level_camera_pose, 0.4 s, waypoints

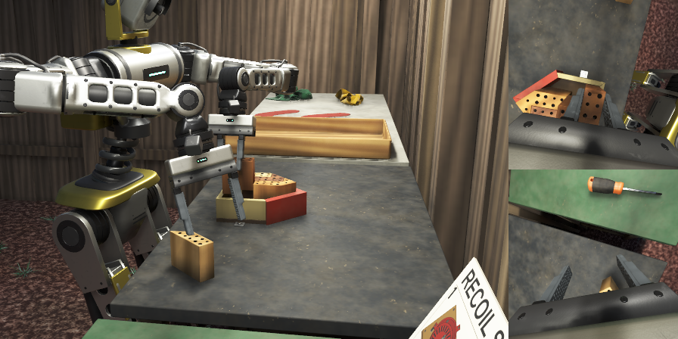R -70 353 920, 24 95 -22, -93 16 -34, 83. L -61 368 1330, -5 95 -29, -99 0 17, 33. Base. Camera 505, 0 27 96, 100 1 0
R483588480524595478407516466083 L485592583495595471401500517033 B500500500

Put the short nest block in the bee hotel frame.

L485597583495596471401500516023
